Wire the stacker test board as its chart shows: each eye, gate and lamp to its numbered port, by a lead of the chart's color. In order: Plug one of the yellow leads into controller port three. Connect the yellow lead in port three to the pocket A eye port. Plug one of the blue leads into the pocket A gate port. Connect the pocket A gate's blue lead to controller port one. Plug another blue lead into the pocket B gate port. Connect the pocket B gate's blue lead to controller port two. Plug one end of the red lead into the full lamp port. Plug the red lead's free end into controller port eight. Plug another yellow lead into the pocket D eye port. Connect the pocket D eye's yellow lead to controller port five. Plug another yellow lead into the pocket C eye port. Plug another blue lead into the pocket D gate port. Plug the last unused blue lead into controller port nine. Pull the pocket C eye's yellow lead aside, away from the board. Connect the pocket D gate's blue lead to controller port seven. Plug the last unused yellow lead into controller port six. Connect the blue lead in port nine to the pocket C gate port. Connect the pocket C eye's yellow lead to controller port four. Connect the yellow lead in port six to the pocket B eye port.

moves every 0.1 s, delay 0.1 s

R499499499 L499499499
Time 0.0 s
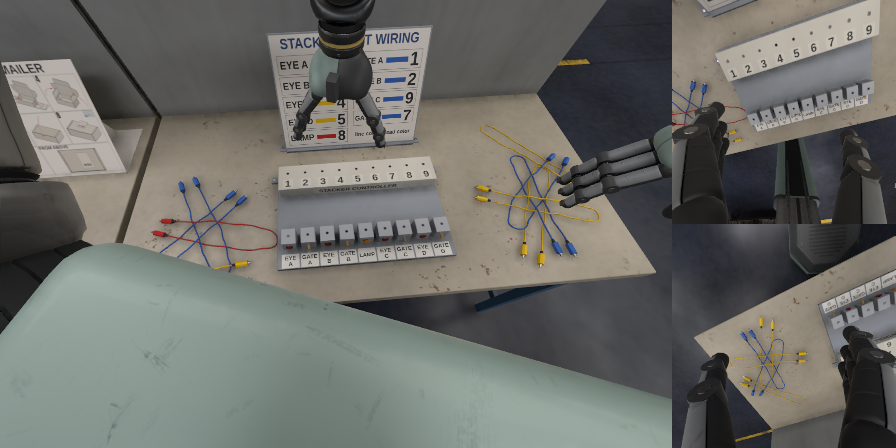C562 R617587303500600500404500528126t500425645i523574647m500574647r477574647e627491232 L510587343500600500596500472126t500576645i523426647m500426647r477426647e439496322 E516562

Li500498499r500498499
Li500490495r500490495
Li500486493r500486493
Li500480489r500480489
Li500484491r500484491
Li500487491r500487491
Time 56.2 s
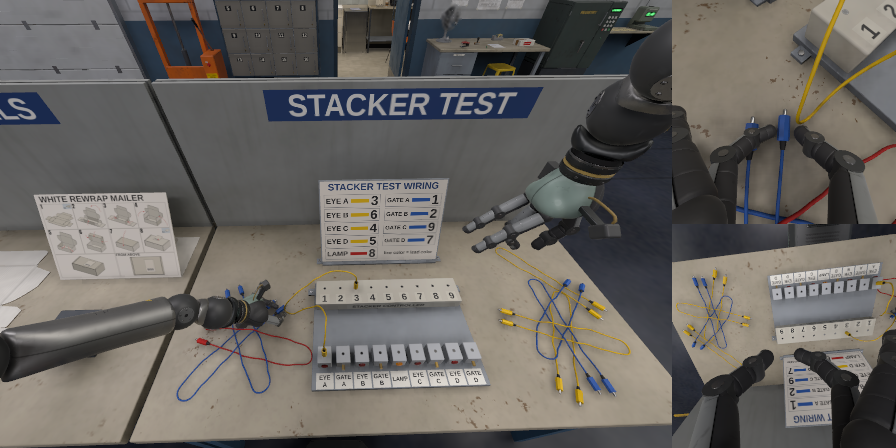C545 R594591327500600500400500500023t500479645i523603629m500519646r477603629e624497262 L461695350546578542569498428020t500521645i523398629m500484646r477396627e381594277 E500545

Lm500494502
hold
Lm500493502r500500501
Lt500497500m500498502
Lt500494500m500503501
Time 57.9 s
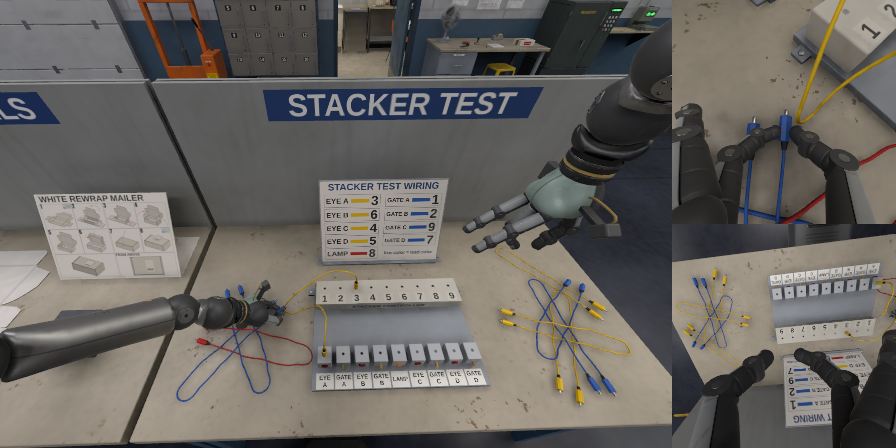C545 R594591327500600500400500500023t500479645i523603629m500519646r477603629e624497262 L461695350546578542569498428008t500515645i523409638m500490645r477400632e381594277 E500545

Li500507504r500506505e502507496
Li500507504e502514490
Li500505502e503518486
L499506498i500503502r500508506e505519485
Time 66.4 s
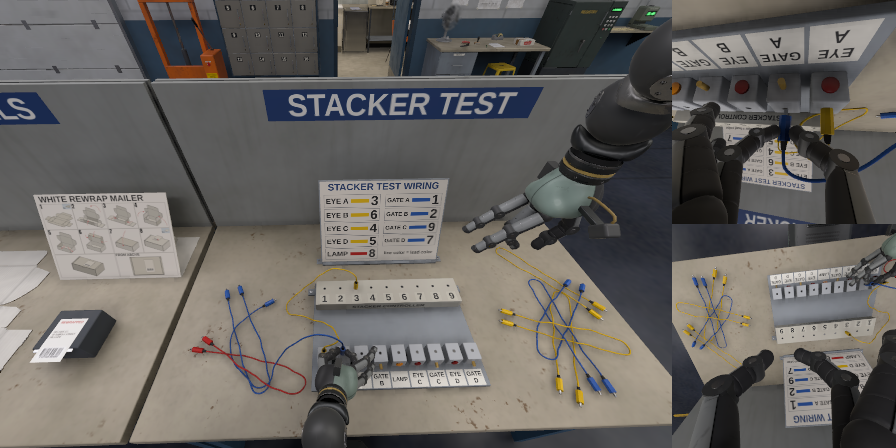C545 R594591327500600500400500500023t500479645i523603629m500519646r477603629e624497262 L510679311515562577402500519009t500515645i523422645m500488646r477423645e433640222 E500545

L499500499
hold
hold
hold
L499501499t500489496m500514494r500499500
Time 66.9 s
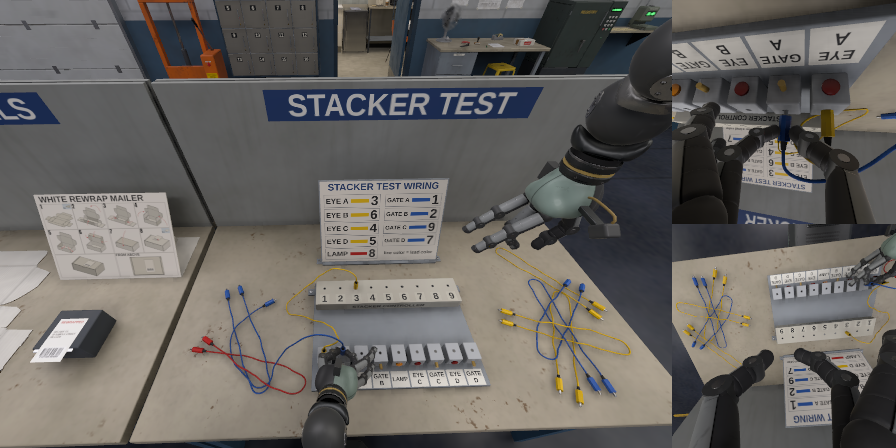C545 R594591327500600500400500500023t500479645i523603629m500519646r477603629e624497262 L510679312515562577402500519009t500515645i523422645m500488646r477423645e432640222 E500545

L500503499500500499500m500515493
L499504499501500499500t500487495m500518492
L499504499t500485494m500521490
L499506499t500483492m500524487r500501500
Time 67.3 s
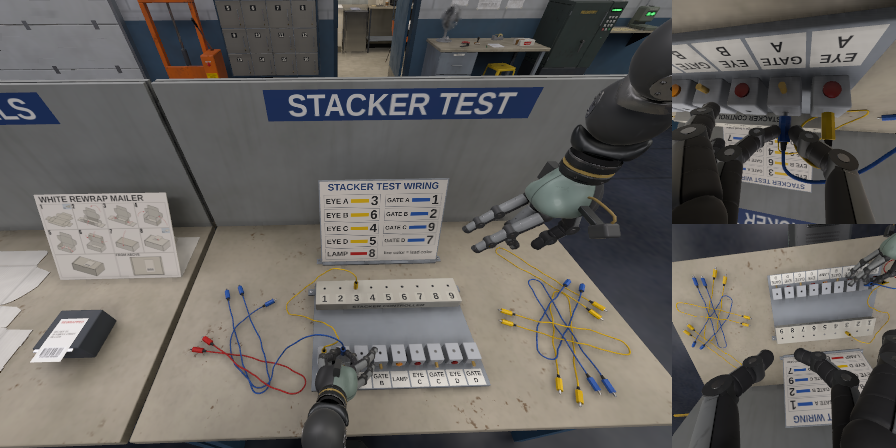C545 R594591327500600500400500500023t500479645i523603629m500519646r477603629e624497262 L510680312516561578402501519008t500514645i523422645m500489646r477421645e432640223 E500545

L499508500t500481491m500528485
L499510501t500479489m500530482
L499510501t500477488m500533480
hold
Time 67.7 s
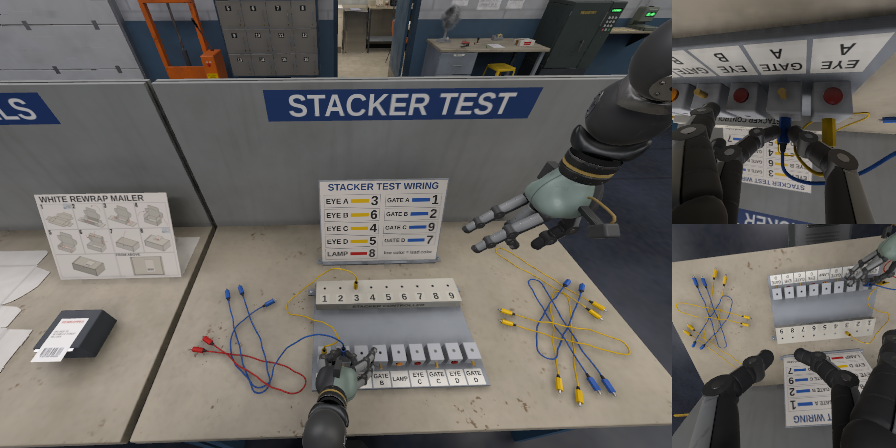C545 R594591328500600500400500500023t500479645i523603629m500519646r477603629e624497263 L511682312516560578402501519006t500513644i523422645m500489645r477423645e432640223 E500545

hold
hold
L499507501
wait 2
L499503500t500488495m500518492
L499499500t500501500m500501500
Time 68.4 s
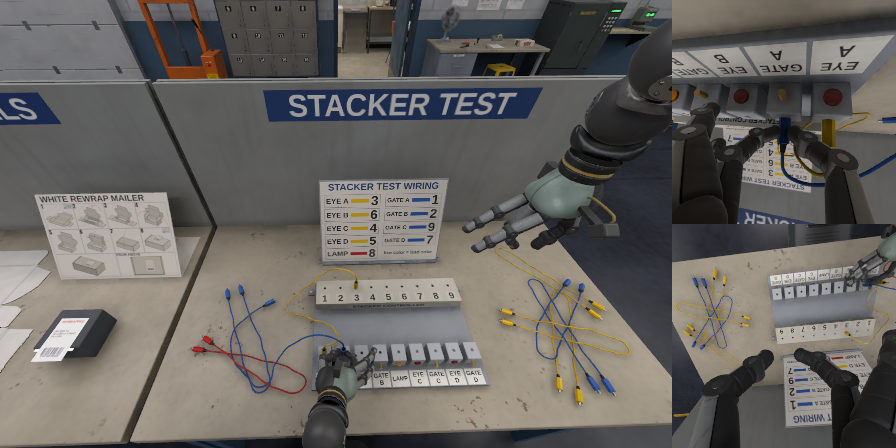C545 R594591328500600500400500500023t500479645i523603629m500519646r477603629e624497263 L511682312516560578402502519006t500513644i523422645m500489645r477423645e432640223 E500545

L499499500m500499500
L499499500
Lt500500499
L499499500t500501500m500499500
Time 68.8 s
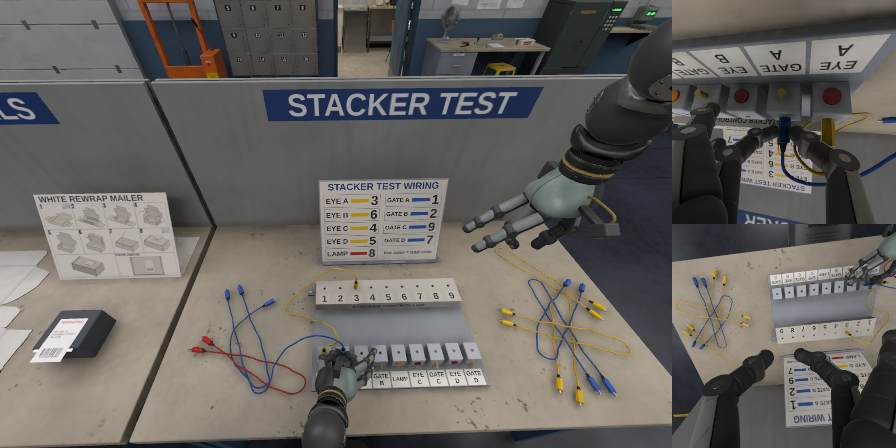C545 R594591327500600500400500500023t500479645i523603629m500519646r477603629e624497262 L510681311516561577402501519010t500515644i523422645m500487645r477423645e432640222 E500545

Lt500504500m500497500
L499497500t500505500m500496500
L499492500
L499485499t500502500i500493497r500493497
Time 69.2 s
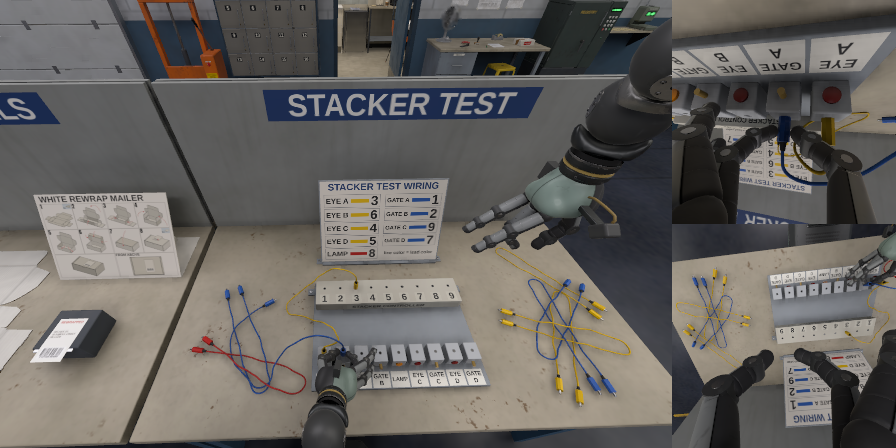C545 R594591327500600500400500500023t500479645i523603629m500519646r477603629e624497262 L510681312516561578402501519015t500518644i523422645m500485645r477423645e432640222 E500545

L499474498500501499500t500501501i500485491m500498501r500484491
L499464499501502497500t500501501i500481489m500498501r500483491
L499457499503506494500i500487491m500498501r500484490e482498505
L498451499505510491500t500501500i500489492r500489492
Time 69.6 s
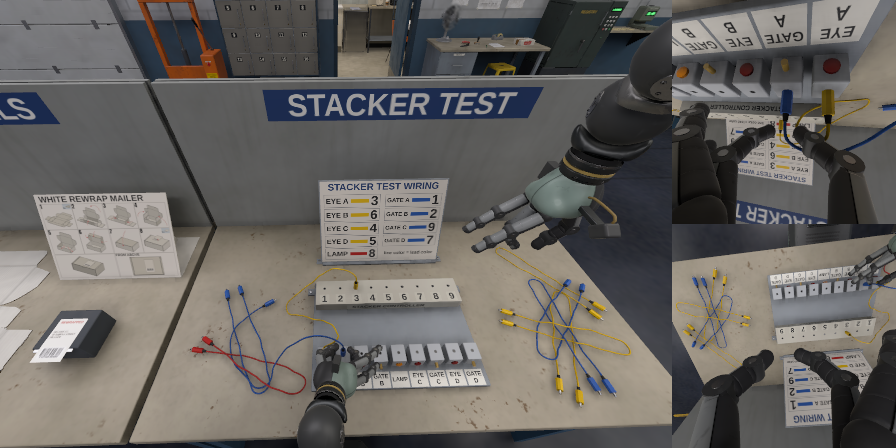C545 R594591327500600500400500500023t500479645i523603629m500519646r477603629e624497262 L510668312520560578402504522021t500520645i523407637m500482646r477407637e429639222 E500545

L497449499506513489500i500493494
L498450499506513488500m500499500r500496496
L499451500506512488500
L500455500506512489500r500498498
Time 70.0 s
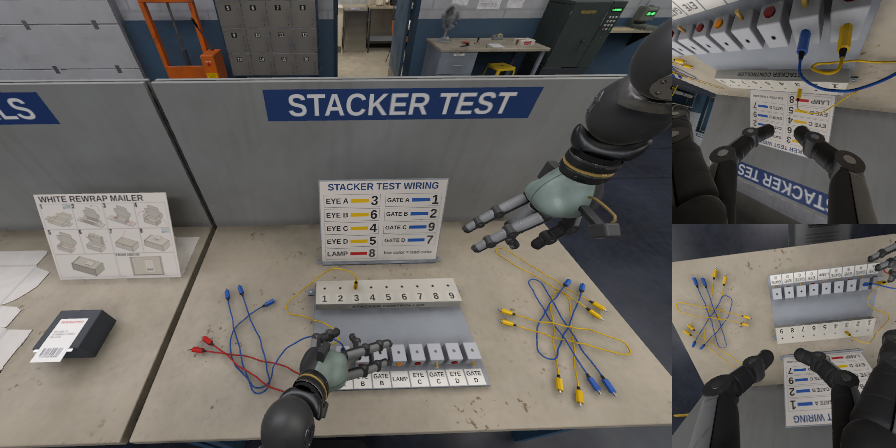C545 R593591327500600500400500500023t500479645i523603629m500519646r477603629e624497262 L511649312540550577409515538022t500521645i523399630m500481646r477400631e415636227 E500545

L502465499505509492500i500499499r500496496
L502474498503506495500r500496496
L502486498
hold
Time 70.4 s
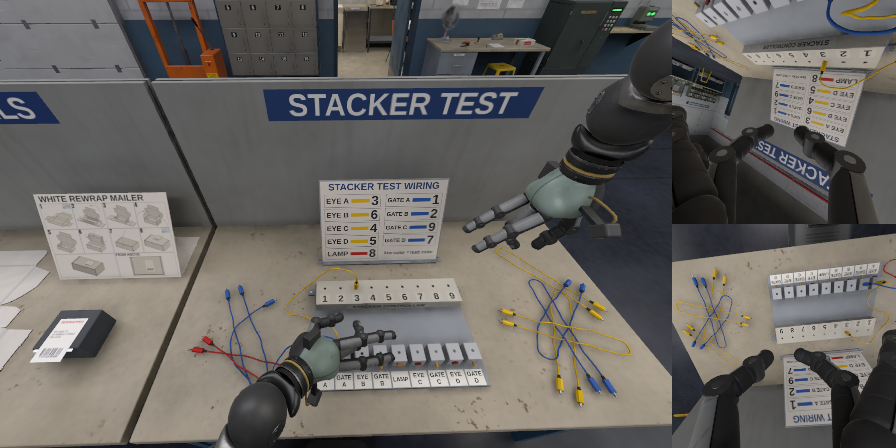C545 R594591327500600500400500500023t500479645i523603629m500519646r477603629e624497262 L512633311555540573417522551023t500521645i523398629m500481646r477401632e402630235 E500545

hold
hold
Lr500496496
B497493500
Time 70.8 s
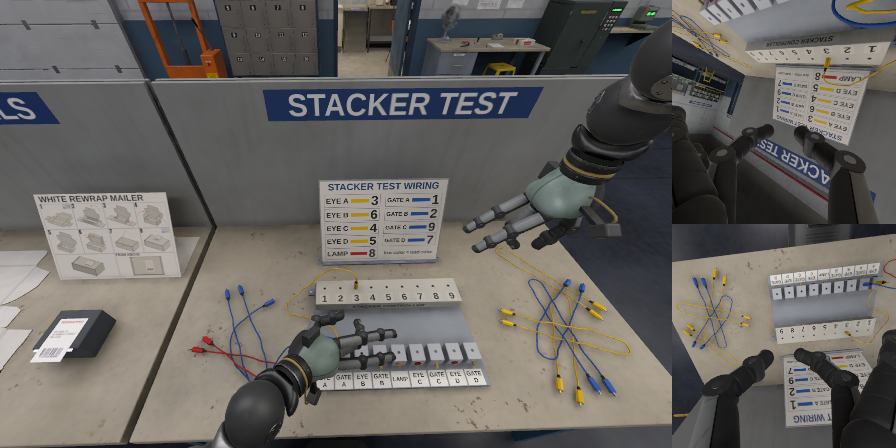C545 R594591327500600500400500500023t500479645i523603629m500519646r477603629e624497262 L512632312556539573417523551023t500521645i523398629m500481646r477402633e402629236 E500545

B491481500
B485469501
Lr500496496 B480459501
B476450500
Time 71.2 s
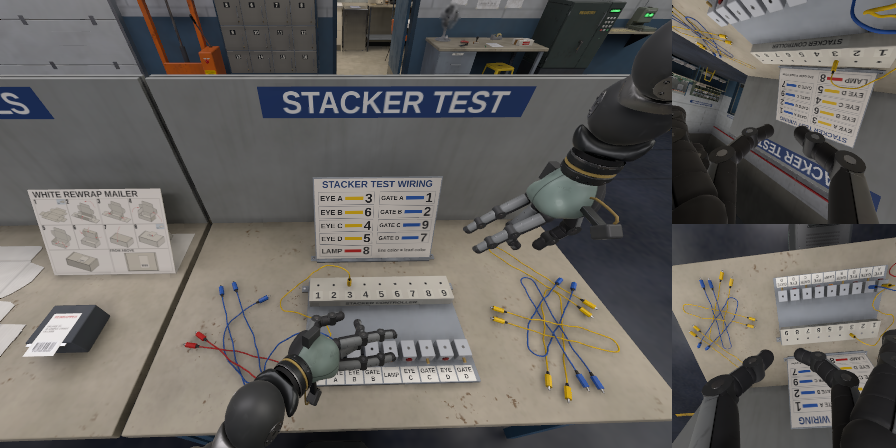C545 R595591326501600500400501500023t500479645i523603629m500519646r477603629e625497261 L513632311556539573417523551023t500521645i523398629m500481646r477402633e402629235 E500545

B473446500
B474447501
Lr500496496 B476451501
B480457500
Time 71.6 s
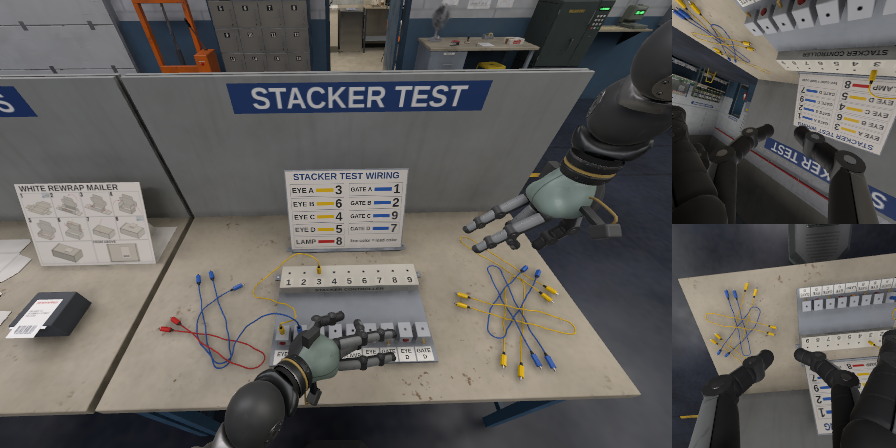C545 R593591327500600500400500500023t500479645i523603629m500519646r477603629e622497263 L511632312556539573417522551023t500521645i523398629m500481646r477402633e400630236 E500545

B484467500
B490480500
Lr500496496 B496492500
hold
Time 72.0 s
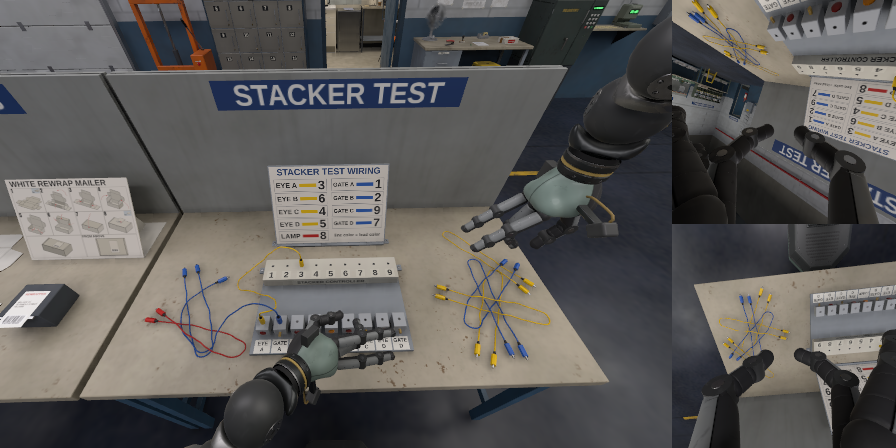C545 R592591328500600500400500500023t500479645i523603629m500519646r477603629e621497264 L511632312556539573417522551023t500521645i523398629m500481646r477402634e398629237 E500545

hold
hold
hold
Lr500496496
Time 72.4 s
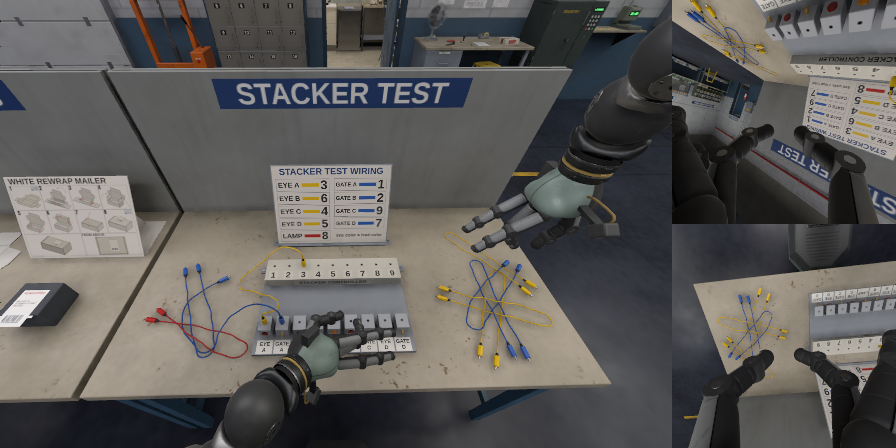C545 R594591327501600500400501500023t500479645i523603629m500519646r477603629e625497262 L512632311556539573417523551023t500521645i523398629m500481646r477403634e403629235 E500545

hold
hold
hold
hold
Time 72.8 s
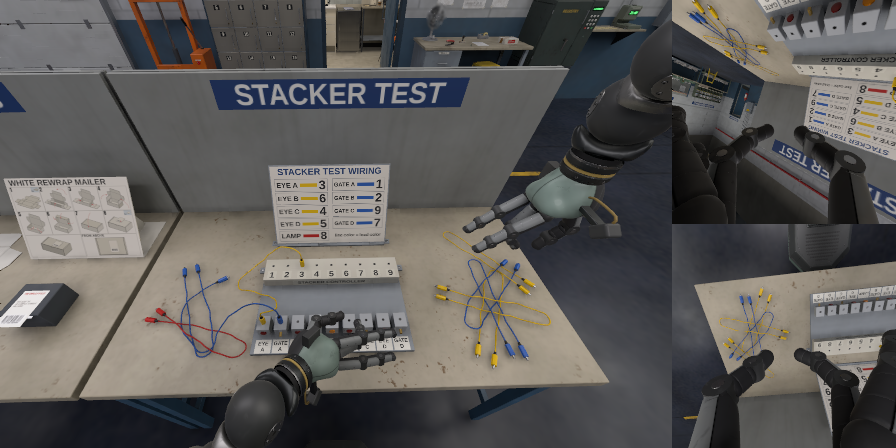C545 R594591327500600500400500500023t500479645i523603629m500519646r477603629e624497262 L512632312556539573417523551023t500521645i523398629m500481646r477403634e401629236 E500545

L499495511502498499500r500496497
L502491524504496499500
L503487537505494499500
L501485545505493499500r500496496
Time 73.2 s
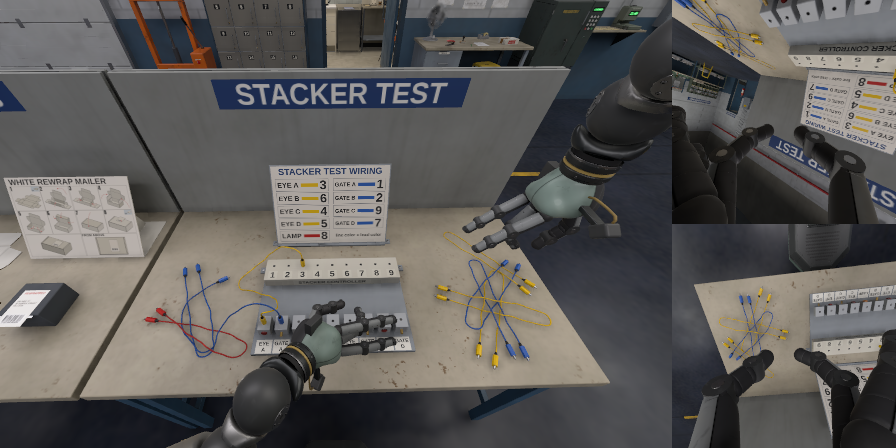C545 R594591327500600500400500500023t500479645i523603629m500519646r477603629e624497262 L513628322552535578415521548023t500521645i523397629m500481646r477401632e407632241 E500545

L497483550505492498500
L494482550505491498500r500496497
L490482548504490498500e517502530
L487481548503490498500
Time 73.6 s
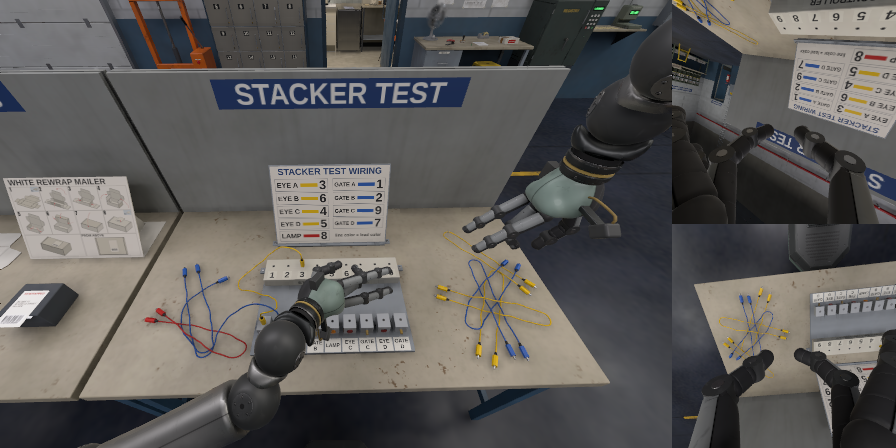C545 R594591327500600500400500500023t500479645i523603629m500519646r477603629e624497262 L511622341544529585410521539023t500521645i523397629m500481646r477400631e412634249 E500545

L485481546503490497500
L482481546502489497500
L478481545501489497500
L475480544501489497500
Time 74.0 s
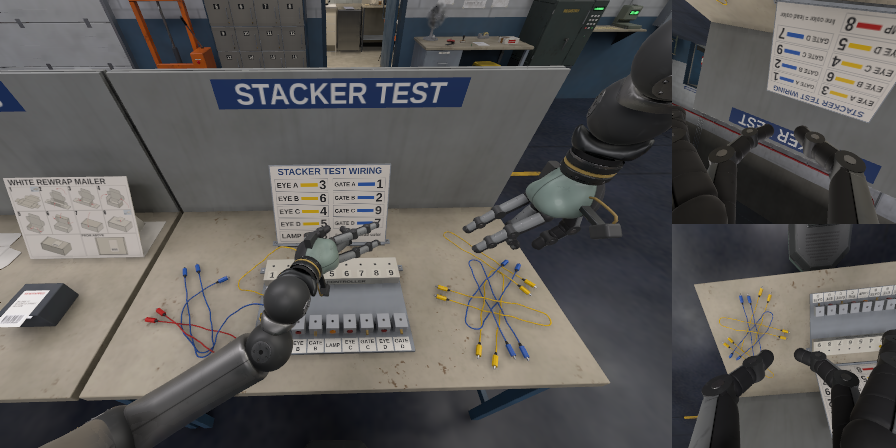C545 R594591327500600500400500500023t500479645i523603629m500519646r477603629e624497261 L502612365529524593406524523023t500521645i523397629m500481646r477397629e420633264 E500545

L473481541501489497500
L470481541501488496500
L467482539500488496500
L464482537499488495500
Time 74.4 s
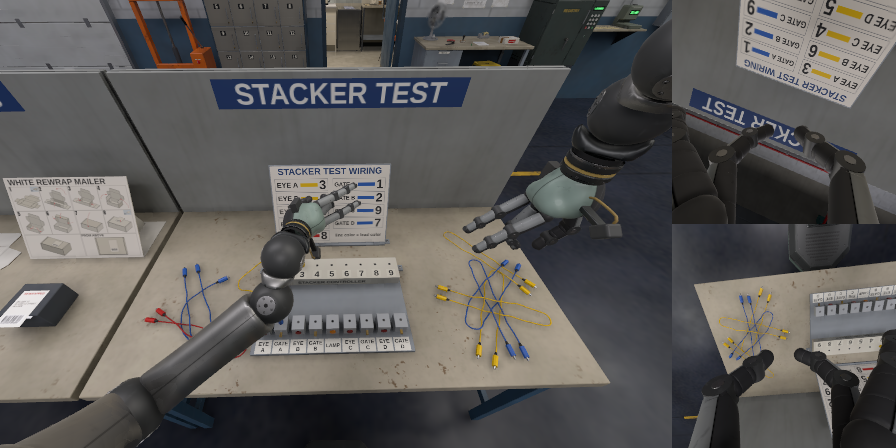C545 R594591327500600500400500500023t500479645i523603629m500519646r477603629e624497261 L490605383514522596405529507023t500521645i523397629m500481646r477397629e424630273 E500545

L462484534499489495500
L461486532498489495500
L458487530498488494500
L455487528498487493500
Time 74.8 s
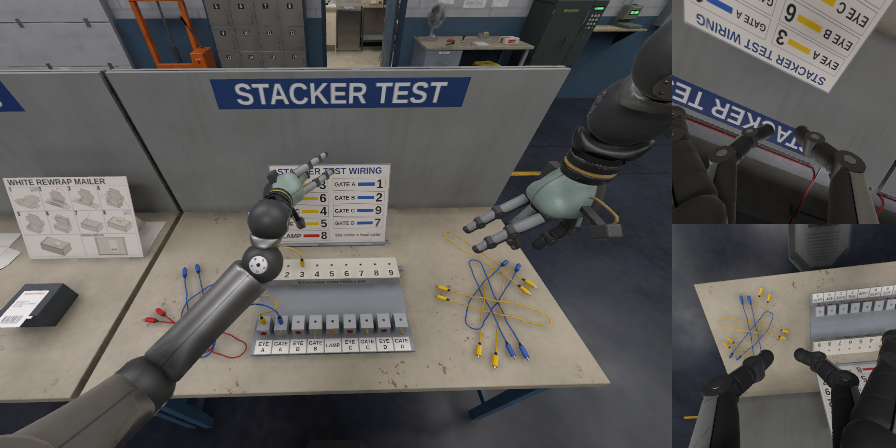C545 R594591327500600500400500500023t500479645i523603629m500519646r477603629e624497261 L475599397501524597407536492023t500521645i523397629m500481646r477397629e425627279 E500545

L453489526497487493500
L452491524497488492500
L450493521496488491500
L449496518496487491500
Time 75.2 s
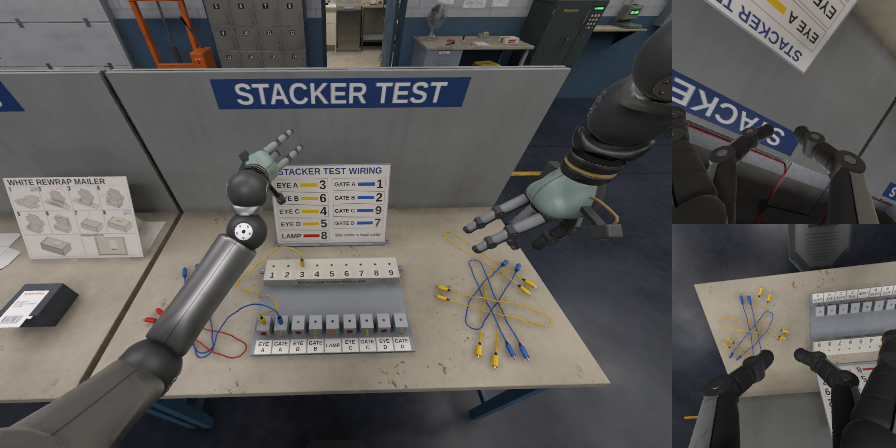C545 R594591327500600500400500500023t500479645i523603629m500519646r477603629e624497261 L454596408486530594415546473023t500521645i523397629m500481646r477397629e427623285 E500545

L448498515496487491500
L446502513495487490500
L446505509495487489500
L447508506495487488500
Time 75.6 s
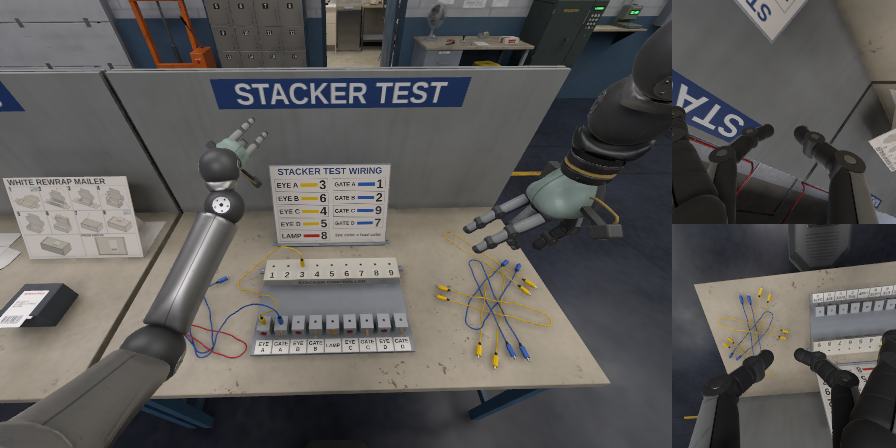C545 R594591327500600500400500500023t500479645i523603629m500519646r477603629e624497261 L428597415472541587432556452023t500521645i523397629m500481646r477397629e428619290 E500545

L448511503494487488500
L450514500494488487500
L452517497494488487500
L457520494494489487500
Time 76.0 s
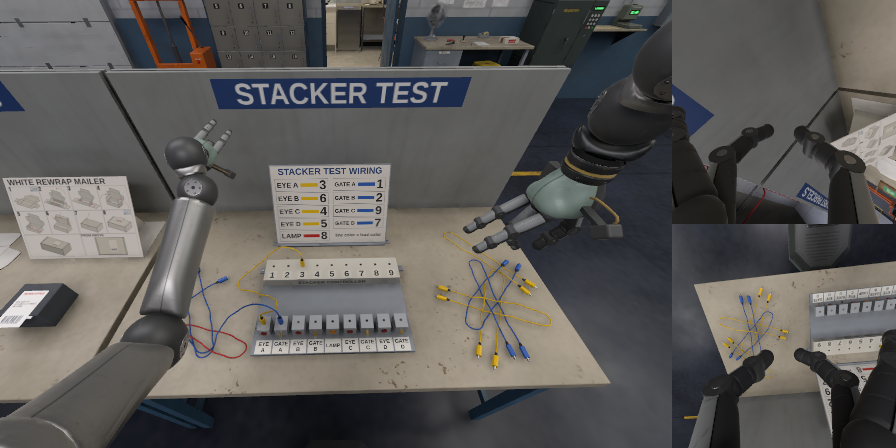C545 R594591327500600500400500500023t500479645i523603629m500519646r477603629e624497261 L409603416467553578451562438023t500521645i523397629m500481646r477397629e429617293 E500545

L458523492494488486500
L462525490494489486500
L466527488494490486500
L469530486493490485500
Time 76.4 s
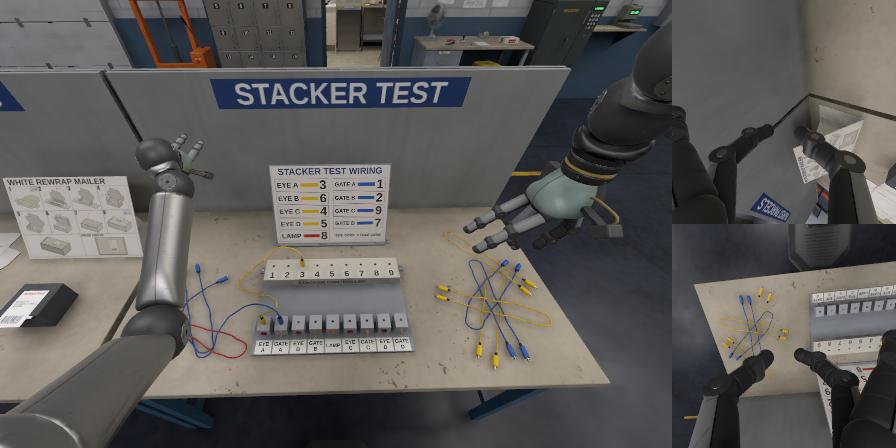C545 R594591327500600500400500500023t500479645i523603629m500519646r477603629e624497261 L392614413468567567476563426023t500521645i523397629m500481646r477397629e429615296 E500545

L474531485493490485500
L478532483494491485500
L482531482494492484500
L486528481493492484500
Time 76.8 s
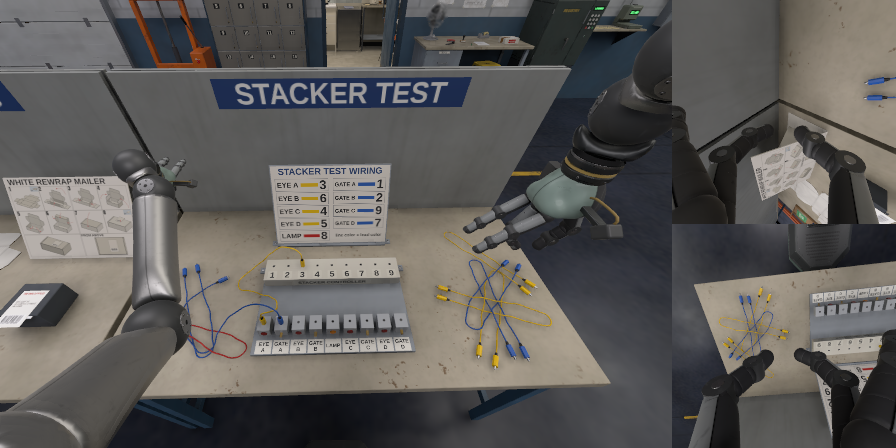C545 R594591327500600500400500500023t500479645i523603629m500519646r477603629e624497261 L382629406477580556501558418023t500521645i523397629m500481646r477397629e430613297 E500545

L491522481493492484500
L495515480494493484500
L500508480494493484500
L504505480494494484500
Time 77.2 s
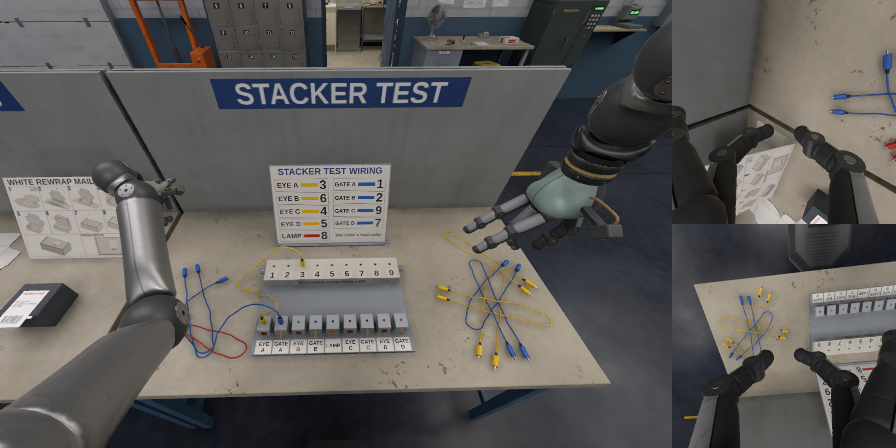C545 R594591327500600500400500500023t500479645i523603629m500519646r477603629e624497261 L379639397494589545526545414023t500521645i523397629m500481646r477397629e429611299 E500545

L508507480494494483500
L512512480494494483500
L516521481494495483500
L519530481494496483500
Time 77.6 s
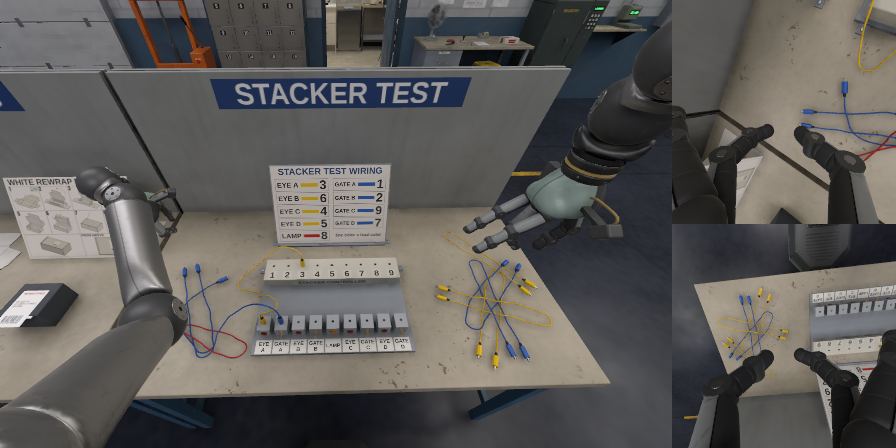C545 R594591327500600500400500500023t500479645i523603629m500519646r477603629e624497261 L385645389514592537543528414023t500521645i523397629m500481646r477397629e429611299 E500545

L522538482495497483500
L524544483495497483500
L525547485496497484500
L524546487496497485500
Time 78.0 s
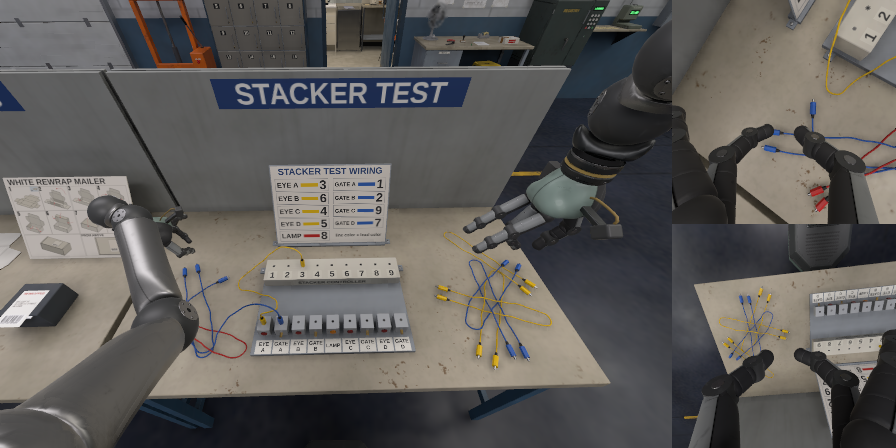C545 R594591327500600500400500500023t500479645i523603629m500519646r477603629e624497261 L394661382533589532551512415023t500521645i523397629m500481646r477397629e433613298 E500545

L523546488497498487500
L519543490497498490500
L514534492498499494500e497495504
L508523495499500497500e496495503
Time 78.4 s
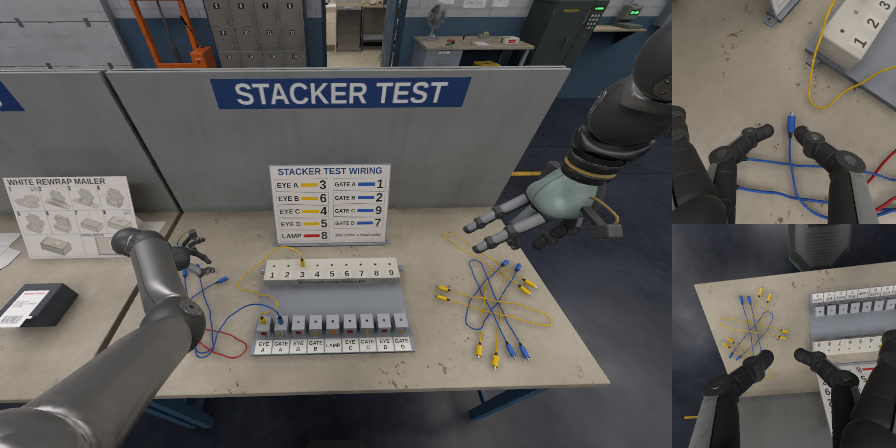C545 R594591327500600500400500500023t500479645i523603629m500519646r477603629e624497261 L404682378548583529554498416023t500521645i523397629m500481646r477397629e436613299 E500545

L504511497500500499500e497497502
L501503498e498498501
L500499499
hold
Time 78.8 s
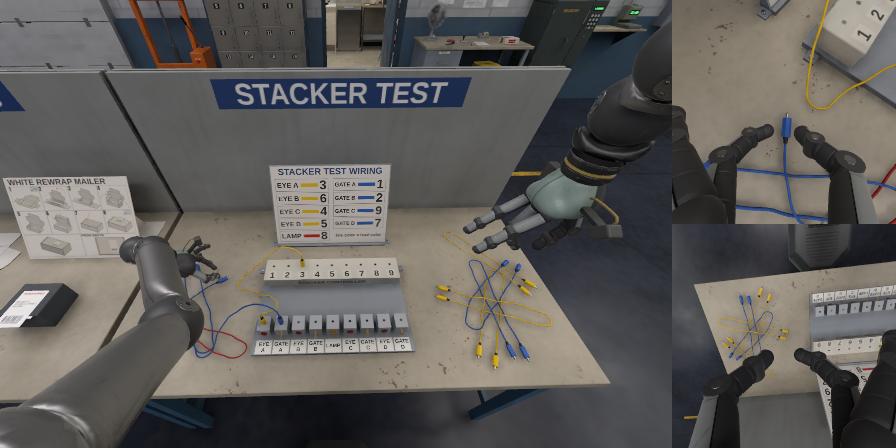C545 R594591327500600500400500500023t500479645i523603629m500519646r477603629e624497261 L406685377549582529554497416023t500521645i523397629m500481646r477397629e435613299 E500545

hold
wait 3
L501498498
hold
hold
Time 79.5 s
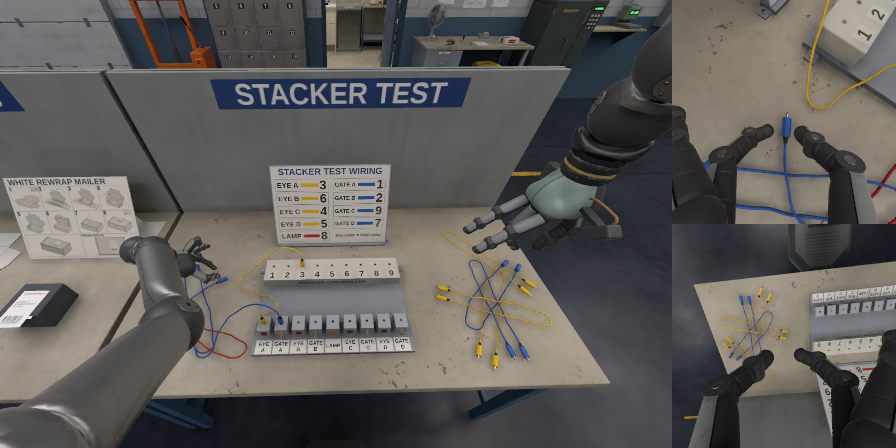C545 R594591327500600500400500500023t500479645i523603629m500519646r477603629e624497261 L406685377549582529554497416023t500521645i523397629m500481646r477397629e436613299 E500545

hold
L501510497
L502520496500501500500
L502522496
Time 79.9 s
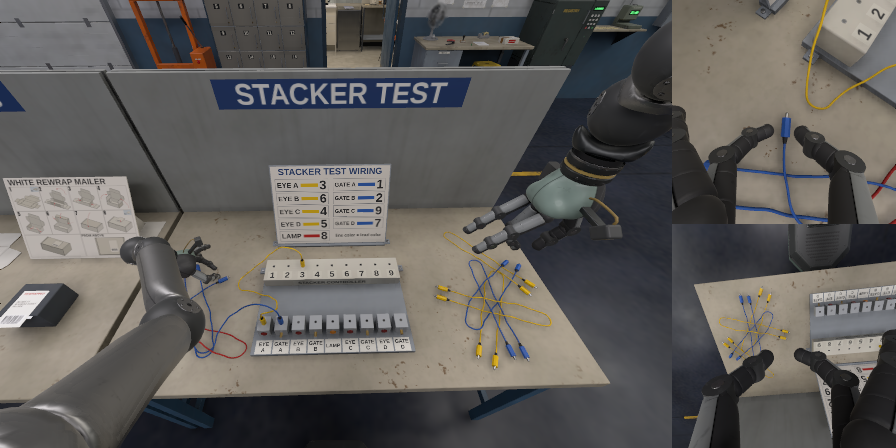C545 R594591327500600500400500500023t500479645i523603629m500519646r477603629e624497261 L406688377549582529554497416023t500521645i523397629m500481646r477397629e435613298 E500545

L501518497
L500515497500500500500
L499512498
L500506498
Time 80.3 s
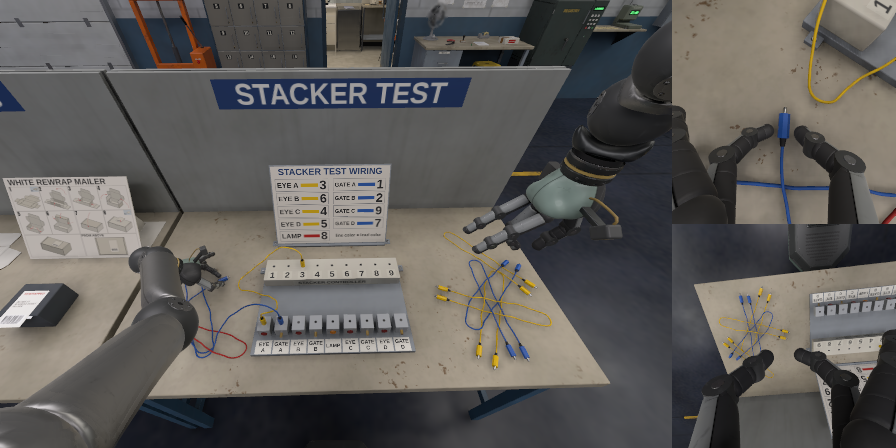C545 R594591327500600500400500500023t500479645i523603629m500519646r477603629e624497261 L407696376550582528553497415023t500521645i523397629m500481646r477397629e432612299 E500545

hold
Lm500499501
L500504498m500499501
hold
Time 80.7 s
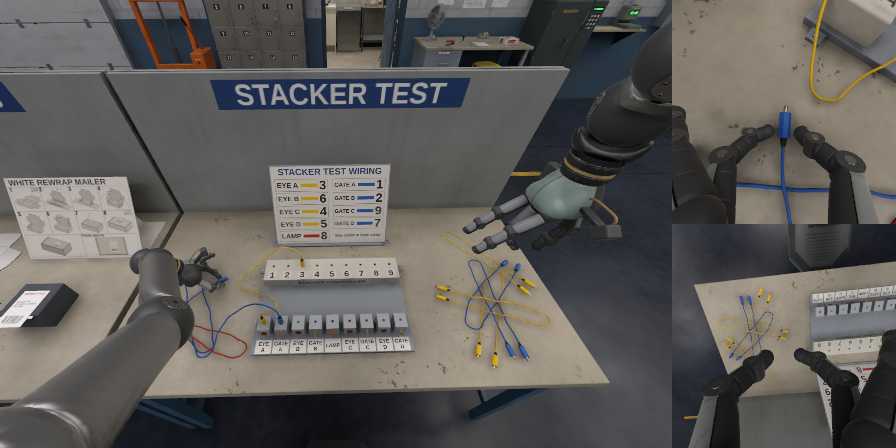C545 R594591327500600500400500500023t500479645i523603629m500519646r477603629e624497261 L406696377550582529553497415022t500521645i523397629m500481646r477397629e431612299 E500545

R499499499
hold
Lt500500501m500498502
Lt500499500m500499501
Lt500496500m500503501
Lt500495500m500504500
hold
Lt500495500m500505500
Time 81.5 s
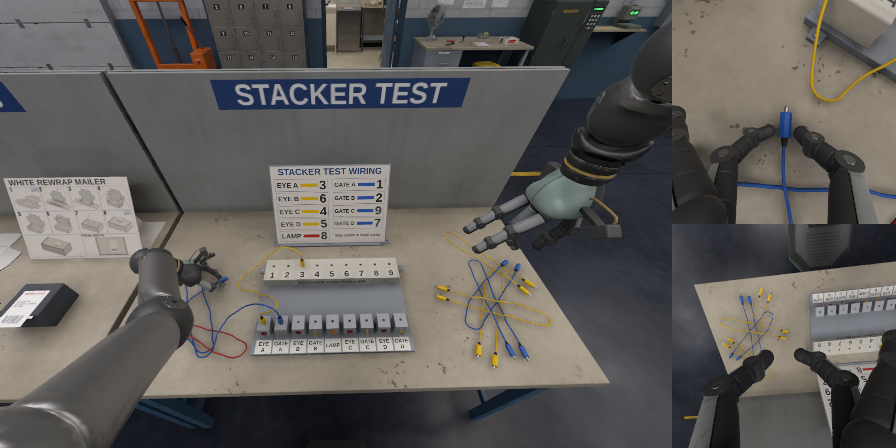C545 R594591327500600500400500500023t500479645i523603629m500519646r477603629e624497262 L406696377550582529553497415019t500519645i523397629m500483646r477397629e431612299 E500545

Lt500495500m500504500
Lt500495500m500504500
Lt500495500m500504500
Lt500494500m500499500
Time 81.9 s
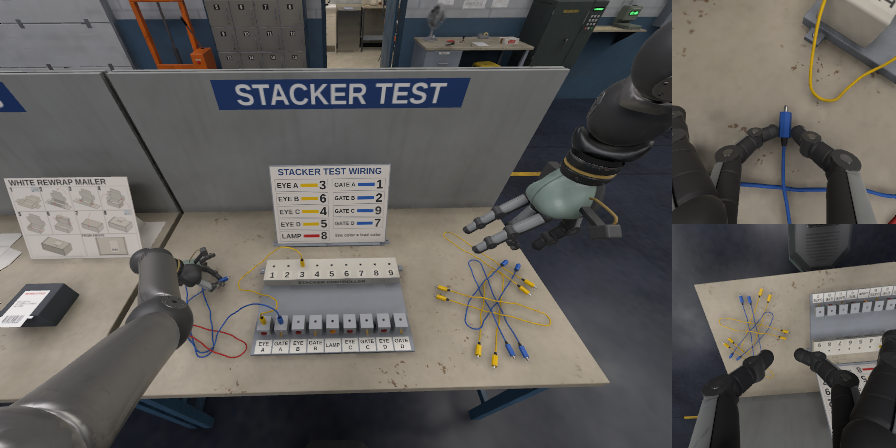C545 R594591327500600500400500500023t500479645i523603629m500519646r477603629e624497262 L406696377550582528553497415012t500517645i523397629m500487647r477397629e430612299 E500545

Lt500495498i500501501m500505498r500501501
Lt500489495i500504503m500515493r500506505
Lt500484492i500506505m500524488
Lt500483492i500506505m500523488r500506505
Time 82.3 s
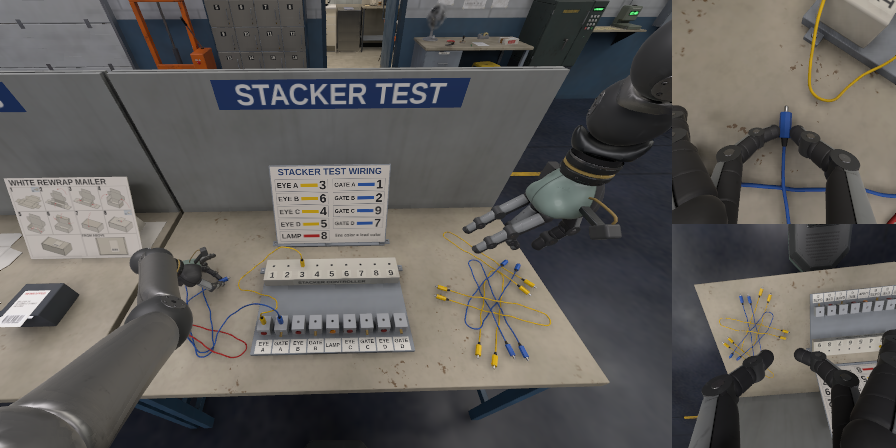C545 R594591327500600500400500500023t500479645i523603629m500519646r477603629e624497262 L406696377550582528553497415009t500515645i523400631m500489645r477399631e430612299 E500545

Li500506505r500506505
Li500506505m500522489r500506505
Li500507505r500506505
Li500507504r500506505
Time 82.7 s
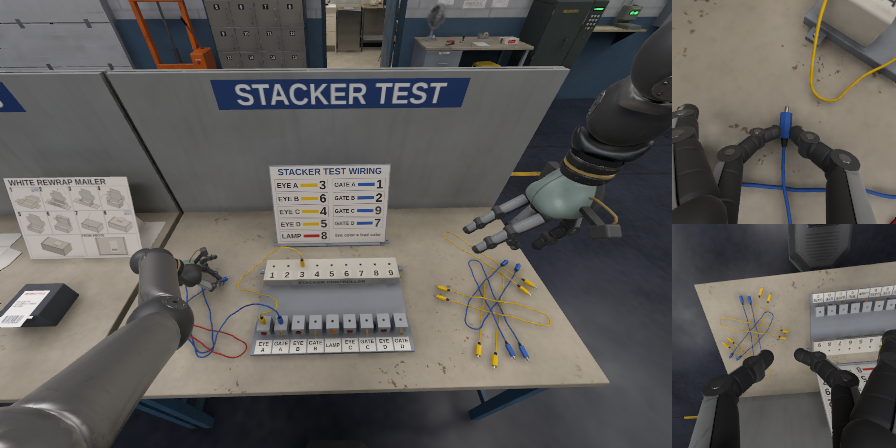C545 R594591327500600500400500500023t500479645i523603629m500519646r477603629e624497262 L406696377550582529553497415008t500515644i523406636m500489645r477401632e431612299 E500545

Li500507504r500506505
Li500507504e499503497
L501504498i500507504r500508506e500507494
Li500507504r500509506e499507493
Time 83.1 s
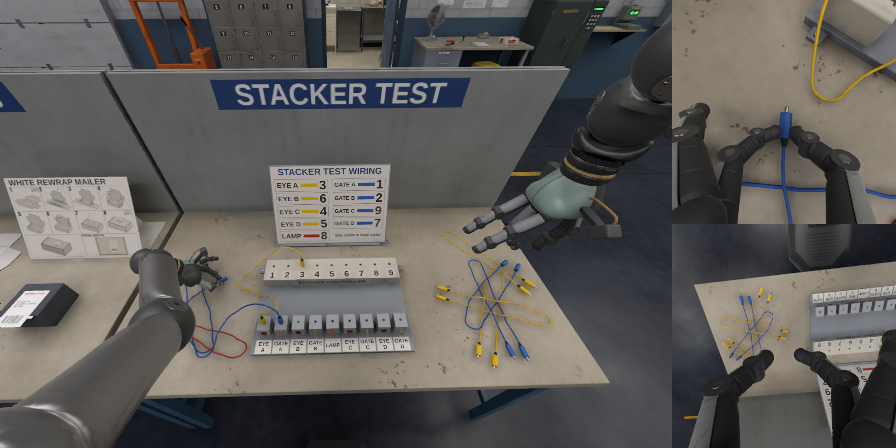C545 R594591327500600500400500500023t500479645i523603629m500519646r477603629e624497262 L406696377549582529553498415008t500515644i523414641m500489645r477402633e431613299 E500545

Li500507503e497506494
Lr500506505
Le493504495
L502502497
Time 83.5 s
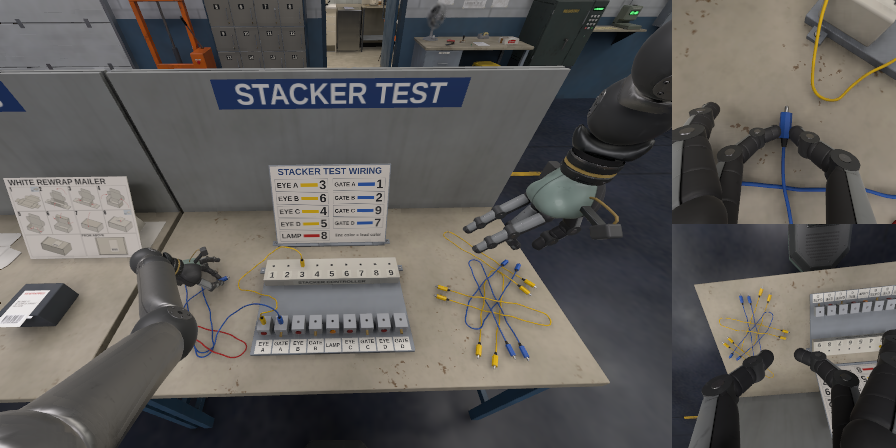C545 R594591327500600500400500500023t500479645i523603629m500519646r477603629e624497261 L406696377549582529553498415008t500515644i523422645m500489645r477403634e432616295 E500545

L504495497500501500500
L506486498501502501500
L507478500505504505500r500506504
L509476500508506509500t500490496m500515493r500505503
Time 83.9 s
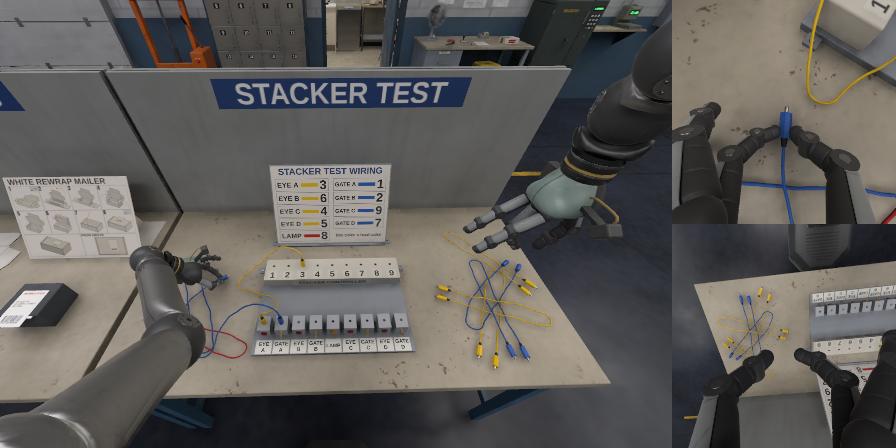C545 R594591327500600500400500500023t500479645i523603629m500519646r477603629e625497260 L408691376546583531551503414008t500514644i523423645m500489645r477409638e440619293 E500545

L512477499509507512500t500491497m500513495r500504503
L513479500510508513500t500493498m500511496r500505503
L514482501509508513500e522512484
L515483502509508514500t500493498m500510496r500501500e518513481
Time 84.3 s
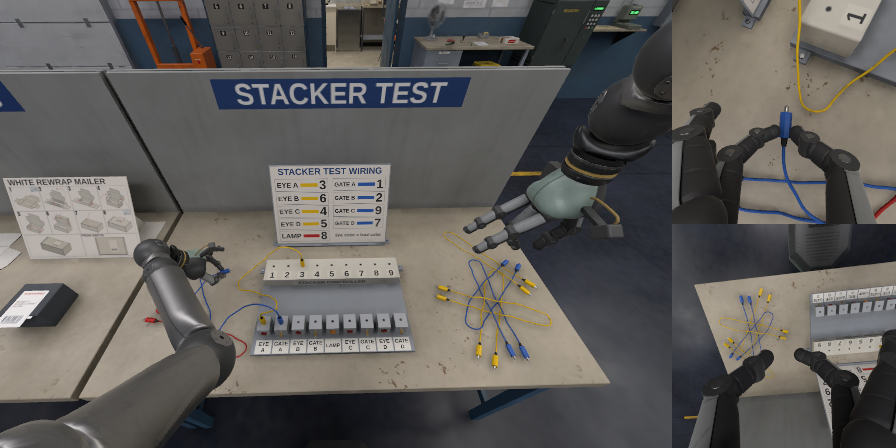C545 R594591327500600500400500500023t500479645i523603629m500519646r477603629e624497261 L412683377535586537540522411009t500515645i523423645m500489646r477413641e449624289 E500545

L515483501509508514500t500492497m500511495r500501500e516512480
L516483501508508514500t500493497m500510496r500502501e514511479
L517484501507508515500r500504502
L517484501507508515500r500504502
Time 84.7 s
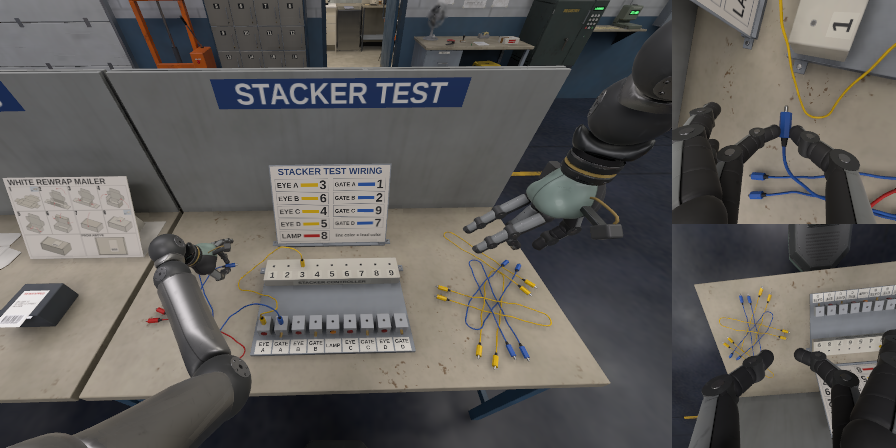C545 R594591327500600500400500500023t500479645i523603629m500519646r477603629e624497261 L419675378519587545520542411009t500515645i523423645m500489646r477417643e458631277 E500545

L516484501507508515500
L516484501506508516500
L516485501505508516500r500503501
L516485501504508516500
